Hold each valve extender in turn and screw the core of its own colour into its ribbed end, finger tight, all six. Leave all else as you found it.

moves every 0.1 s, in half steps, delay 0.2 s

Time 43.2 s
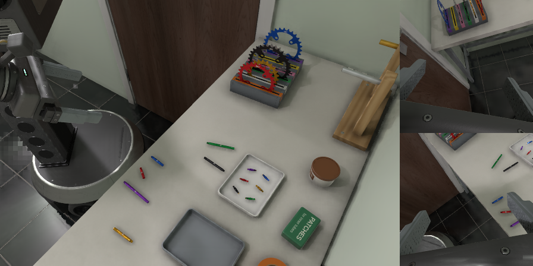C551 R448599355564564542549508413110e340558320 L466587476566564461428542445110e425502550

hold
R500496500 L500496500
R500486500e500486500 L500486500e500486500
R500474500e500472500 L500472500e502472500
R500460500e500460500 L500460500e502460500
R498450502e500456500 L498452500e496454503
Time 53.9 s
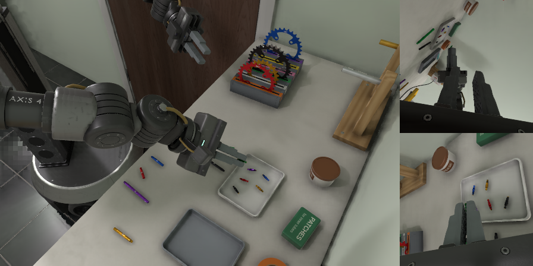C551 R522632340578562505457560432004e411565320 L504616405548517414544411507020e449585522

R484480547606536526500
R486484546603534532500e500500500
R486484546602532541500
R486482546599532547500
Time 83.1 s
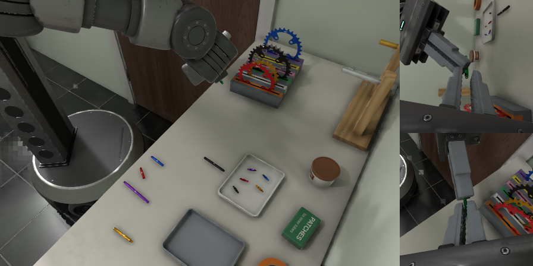C551 R506617399502569573583458538005e445538338 L505617402548518414493598516013e431605509

L500500500443480603487e500500500
L500500500465486565500
L500500502
L498498500497500505500
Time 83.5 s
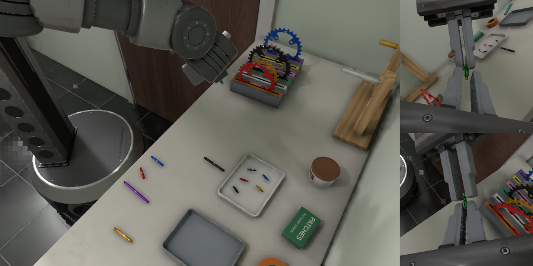C551 R506617399502569573583458538005e445538338 L505617402548518414430567475011e431605509

hold
hold
hold
hold
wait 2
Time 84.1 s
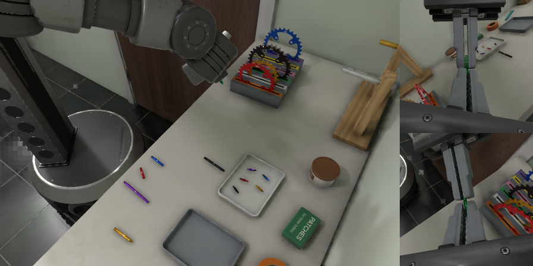C551 R506617399501568573583458538005e445538338 L505617402548518414427563473003e430605509

L498498500
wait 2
L498498500522508457500
L498498500547518413500
L500498502558522393500
L500498502560522391500
L498498500558522393500
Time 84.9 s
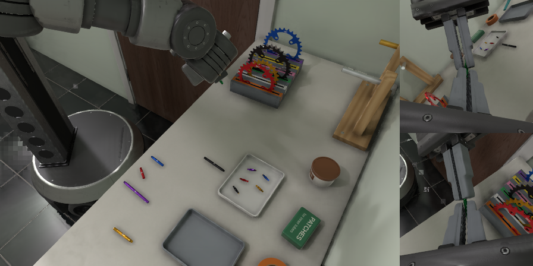C551 R506617399501568573583458538005e445538338 L505617402548518414456590494003e435602513

L498498500558522393500e541458521
L498498500560522391500
L498498500560522391500
L498498500558522395500e535450503
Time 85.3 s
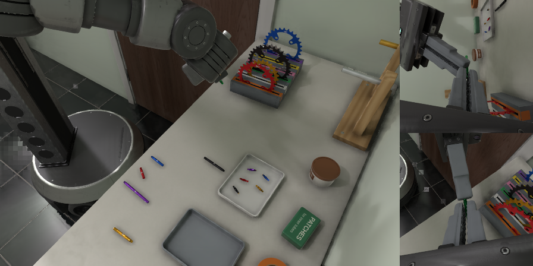C551 R506617399501568573583458538005e445538338 L505617402549517415523592532003e441597516

L498498500558522395500
L500500500558522393500
L498500500558522393500e527446488
L498500500560522391500
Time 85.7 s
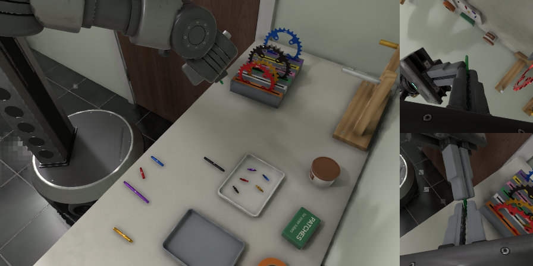C551 R506617399501568573583458538005e445538338 L505617402549517414580530552003e448587517

L500498500558522393500
L500500500558522393500e510468486
L500498502558522393500e505484495
L498498502558520393500e502496502
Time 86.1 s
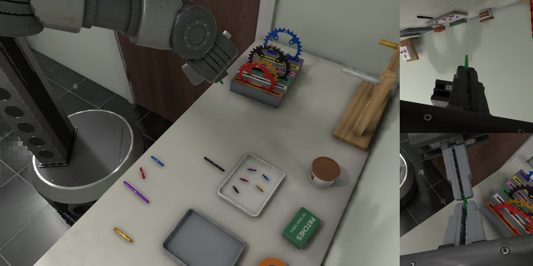C551 R506617399501569573583458538005e445538339 L505617402548517414577445533003e452576514

L498498502560522391500e502500502
R500500500 L500500500558522391500e500502500
L500498500558522391500e500500500
L498500500558522391500e500498500
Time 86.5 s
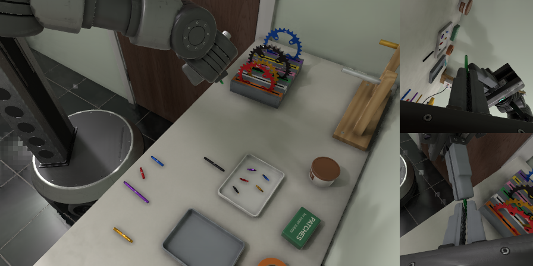C551 R506617399501568573583458538005e445538338 L505617402548518414516402489003e453574513

L500498502556522393500e500498500
L498498502558522391500e500502502
L498498500558520391500e500502502
L498498500558522391500e500502502
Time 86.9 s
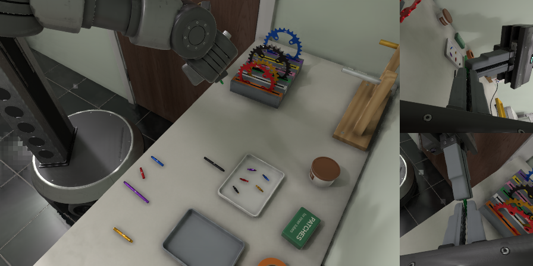C551 R506617399501568573583458538005e445538338 L505617402547518414442432454003e453574513

L500498500558522391500e500498500
L500498500558522393500e500500500
L498500500555522398510e500502500
L498498500535514435500
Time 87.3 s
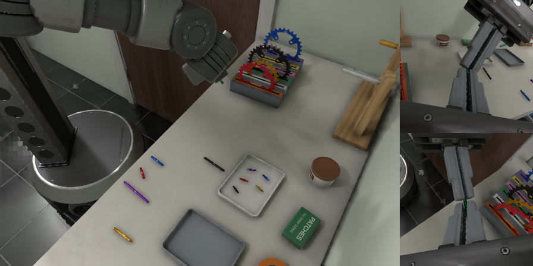C551 R506617399501568573583458538005e445538338 L505617402548518414412513454003e453574513

L498498500513506474500
L500500502
L500502502500500500500
hold
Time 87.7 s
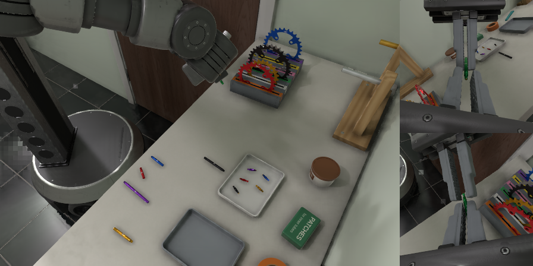C551 R507617399502569573583458538005e445538338 L505617402548518414428563473013e454573513

hold
hold
L498500500476492544500
L498500500453482587500
L500500502442478607500
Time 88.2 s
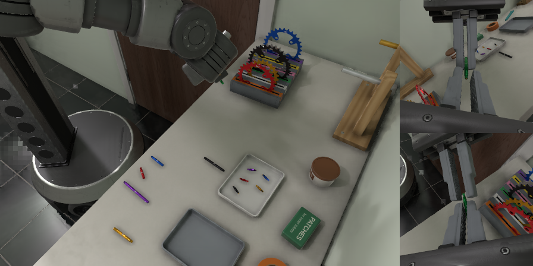C551 R506617399502569573583458538005e445538338 L505617402548518414426561471013e453575514

L500498502442478607500
L500500502442478607500
L500498500442480607500
L500500500442478607500
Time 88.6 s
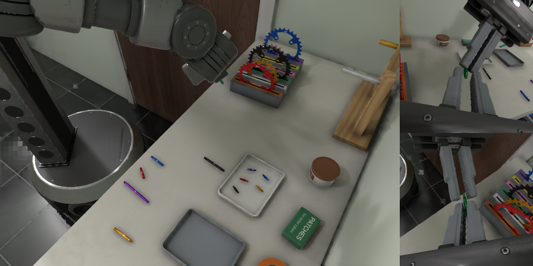C551 R506617399502569573583458538005e445538338 L505617402548518414414491450013e450583517

L500500500442478607500
L500500500440478607500
L500498502442478607500
L500500500442478607500
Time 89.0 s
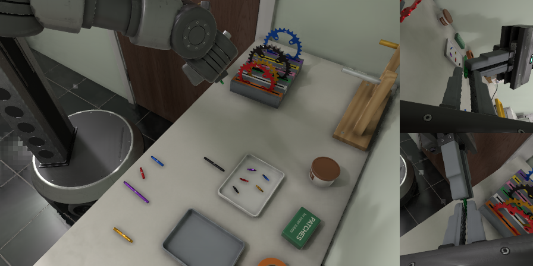C551 R507617399502569573583458538005e445538338 L505617402548517414468412465013e441596516

L500498500442478607500
L500500500442478607500
L500500500442480607500e471520478
L498500500440480607500e486508490
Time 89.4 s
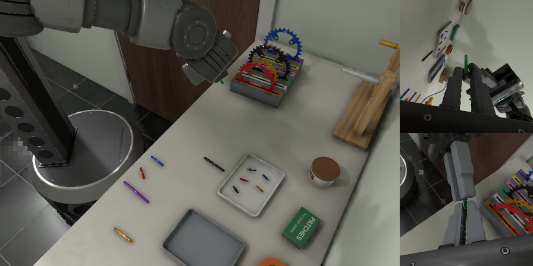C551 R507617399502569573583458538005e445538338 L505617402548517414536407501013e434603512

L500498500442478607500e498500498
L500498502442478607500e502498502
L500500500440478609500e502500502
L500500500440478609500e500500500
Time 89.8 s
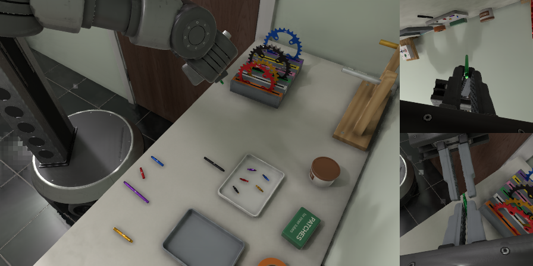C551 R507617399502569573583458538005e445538338 L505617402548517414586475544013e431605509

L500500500442480609500e500500498
L500498500442480607500e502498502
L500500500442478607500e500500500
L500500500440478609500e500498502
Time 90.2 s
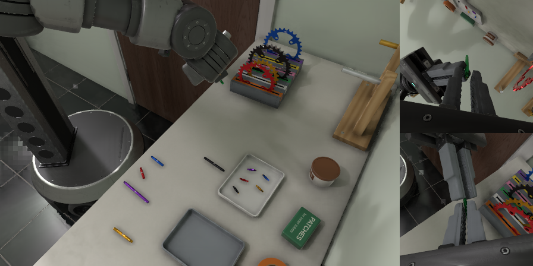C551 R506617399502569573583458538005e445538338 L505617402548518414565559548013e431605509

L498500500440478609500e500500500
L500500502440478609500e500500502
L500500502440478609500e498500500
L500500502440478609500e500500500
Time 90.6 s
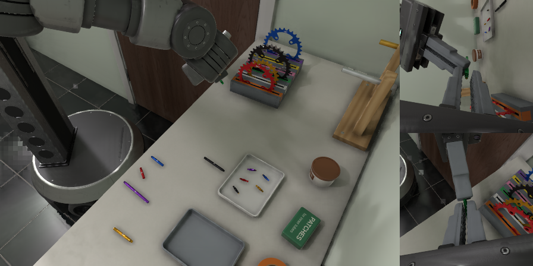C551 R507617399502569573583458538005e445538338 L505617402548518414494598517013e431605509

L498500500445480600487e502500502
L498500500464488563500
L500498500
L500498500499500504500
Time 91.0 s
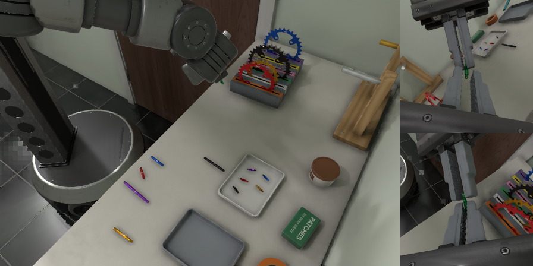C551 R506617399502569573583458538005e445538338 L505617402548518414430567475004e431605509

L500498500500500500500
hold
hold
L500500500524508456500
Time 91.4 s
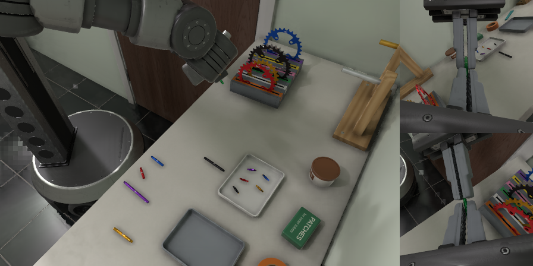C551 R507617399502568573583458538005e445538338 L505617402548518414427563473003e431605509

L500500500547516413500
L500498500558522393500
L500498500558522393500
L500498500560522393500
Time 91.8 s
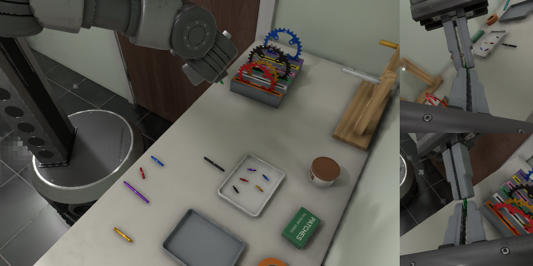C551 R507617399502569573583458538005e445538338 L505617402549517414457590494003e435602513

L500500500558522393500
L500498500558522393500e538454513
L500498500558522391500
L500498500558522391500e537448503
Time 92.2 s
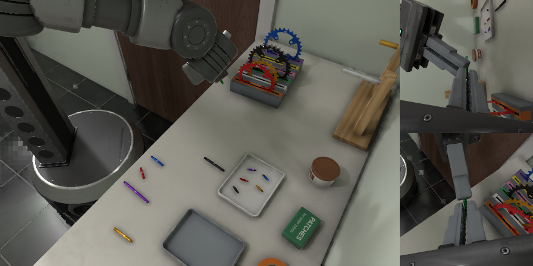C551 R507617399502569573583458538005e445538338 L505617402548518414523592532003e441597516

L500500500558520393500
L500498500560520393500
L498498498558522393500e526446486
L498498498558522391500
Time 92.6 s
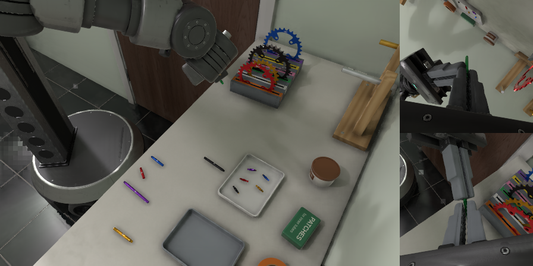C551 R507617399502569573583458538005e445538338 L505617402548517414581529551003e448587517

L500500500558522391500
L500500500558522393500e510470486
L500500500558522393500e505484493
L498498500558520393500e502498498
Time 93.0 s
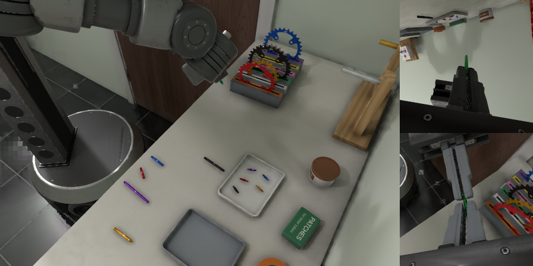C551 R506617399501569573583458538005e445538338 L505617402548517414572436527003e453575513

L498498500558520391500e500500500
L500498500558522391500e500500500
L500500500558522391500e500500498
L500500500560522391500e500500500
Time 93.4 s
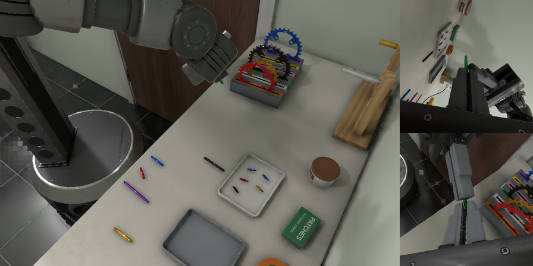C551 R506617399501568573583458538005e445538338 L505617402548517414507401484003e453574513

L498500500558522391500e500500500
L498500500558522391500e500502500
L498500500558522391500e500500500
L500498500560522391500e500500500
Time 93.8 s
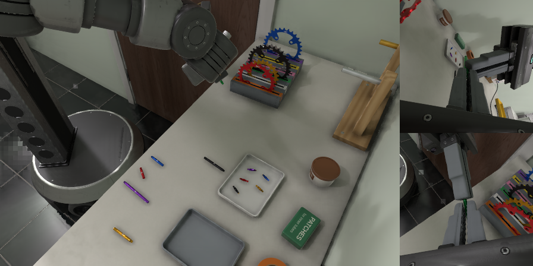C551 R506617399501569573583458538005e445538338 L505617402548518414442432454003e453574513

L500498500558522393500e500498500
L500500500558522393500e500500500
L500500500555520398510e500502500
L500498500535514435500
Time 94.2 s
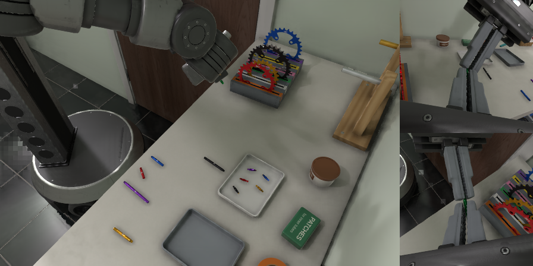C551 R506617399502569573583458538005e445538338 L505617402548518414413524457003e453573513

L498498500513506474500
hold
hold
hold
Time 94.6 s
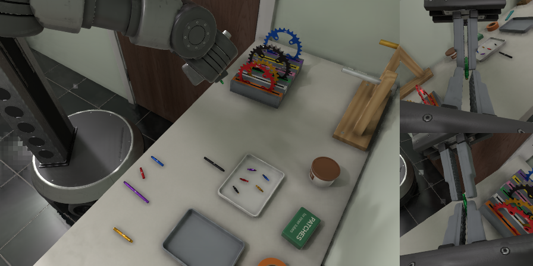C551 R507617399502569573583458538005e445538338 L505617402548518414428563473013e454573513

hold
hold
L502502502
hold
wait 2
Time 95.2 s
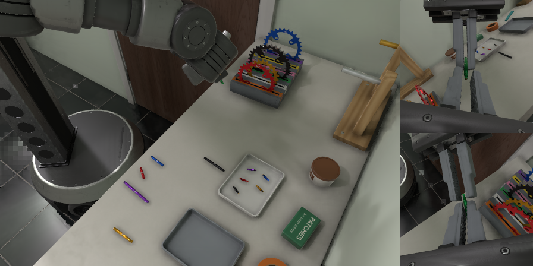C551 R506617399502569573583458538005e445538338 L505617402548517414428563472013e453573513

L498500500478492543500
L498500500453482587500
L500500502442478607500
L500498500442478607500
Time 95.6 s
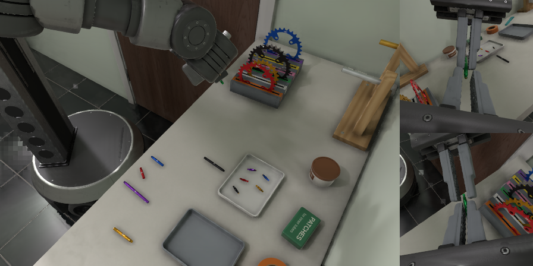C551 R507617399502569573583458538005e445538338 L505617402548518414415534460013e452578515

L500498500442478607500
L500498500442478607500
L500500502442478607500
L500500502440478607500
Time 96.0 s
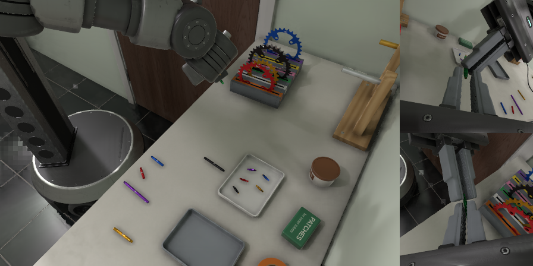C551 R507617399502569573583458538005e445538338 L505617402548518414424459449013e448586517

L500500500440478607500
L500500500442478607500
L500498500442480607500
L498498500442480607500
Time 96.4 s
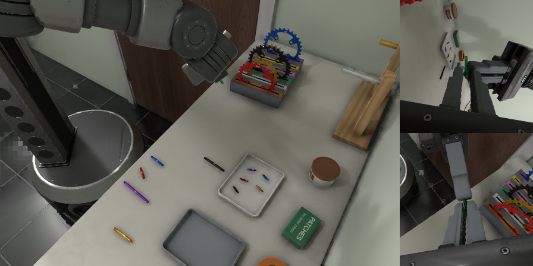C551 R507617399502569573583458538005e445538338 L506617402548517414497402479013e439599515

L500500500442478607500
L500500500442478607500e471518478
L500500500442478607500e486506490
L500498500442480607500e498500498
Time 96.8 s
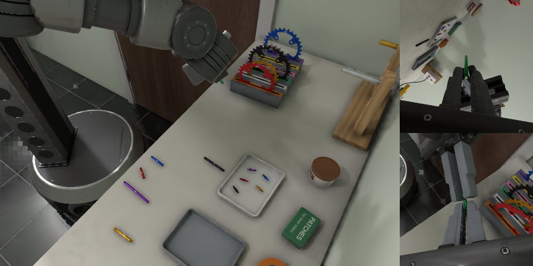C551 R506617399502569573583458538005e445538338 L505617402548517414567429523013e431605510

L500500500442480607500e502500502
L500498502442478607500e502500502
L500498500442478607500e500500502
L498500500442478607500e498500500
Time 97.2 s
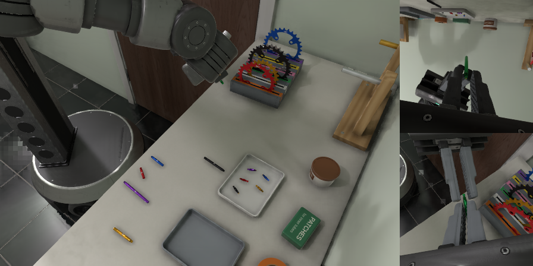C551 R507617399502569573583458538005e445538338 L506617402548517414586509550013e431605509

L500500500440478609500e500498500
L500500500440478609500e502498502
L500500500440478609500e502498502
L498500502440478609500e500500500
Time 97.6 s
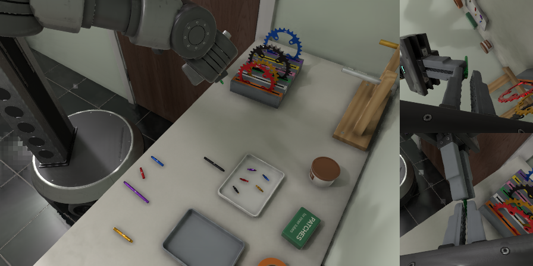C551 R506617399502569573583458538005e445538338 L506617402549518414541582540013e431605509

L498500500440480607500e498500500
L500500500442480607500e500500500
L500498500442478607500e502500500
L500498500445480600487e500500500
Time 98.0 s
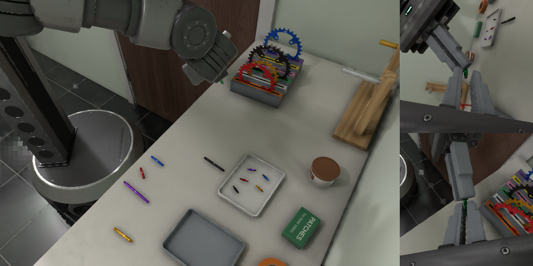C551 R506617399502569573583458538005e445538339 L505618402548518414465594500013e431605509

L500500502465486565500
L500500502485494526500e500500500
hold
hold
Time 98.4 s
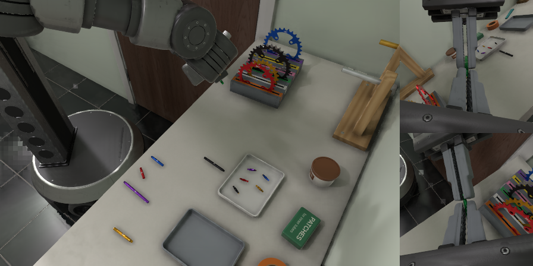C551 R506617399501569573583458538005e445538339 L505617402548518414427563472004e431605509

hold
R500500500500500500510
R500500500500500500508
hold
hold
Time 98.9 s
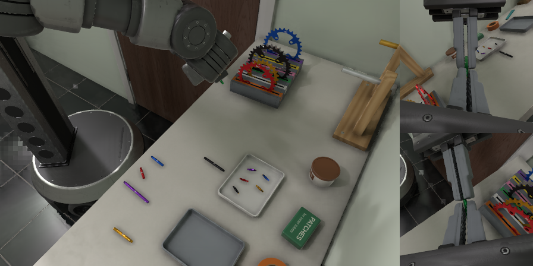C551 R507617399501568573583458538012e445538339 L505617402548518414428564473003e431605509

R500502502
R501508504
R503510504500500500487
hold
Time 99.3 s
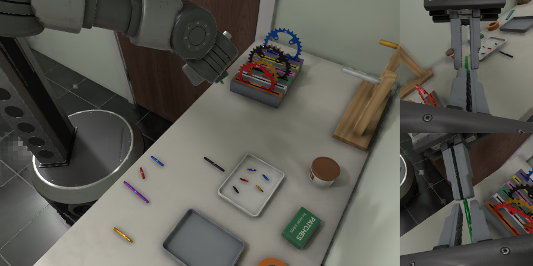C551 R507617399502568573583458538013e445538339 L505617402548518414428564473003e431605509

R500502502
hold
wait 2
L500498498523510459500e506496503
L500498498545518415500
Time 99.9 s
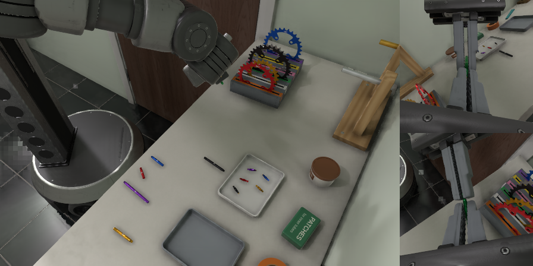C551 R507618399501568573583458538005e446539339 L505618402548518414428564473003e431605509

L498498498556522393500
L498496500556522395500e540466527
L498498500556522395500
L500498500558522393500e541456519
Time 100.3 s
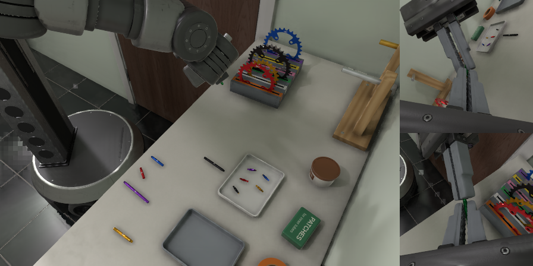C551 R507618399501568573583458538005e446539339 L505618402549518414474596505003e436601513

L500500498558522395500
L500498498558522393500
R500500502 L498498500556522393500e535452503
L498498500558522393500
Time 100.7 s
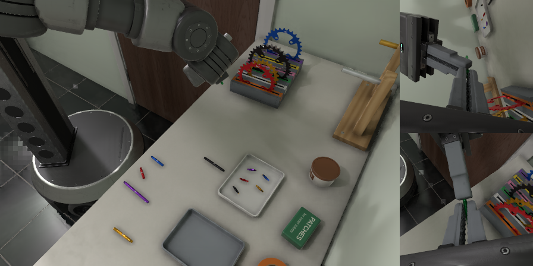C551 R507619399501569573583458538005e446539339 L506617402549518414539583540003e442594516

L500498500556522395500
L500500500556522395500e527448488
L500500498556520395500
L500498498558520395500
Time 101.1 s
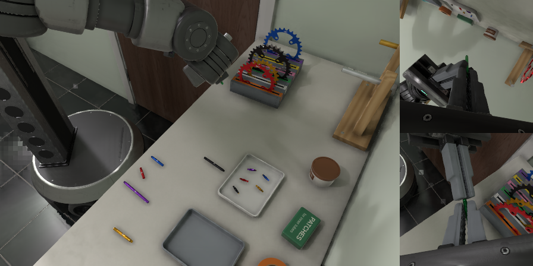C551 R507619399501569573583458538005e446539339 L505617402548517414587500549003e450582516

L500498500558520393500e512468486
L500498500556522393500e505484493
L500500500556522395500e501496496
L500498500558520393500e500498498
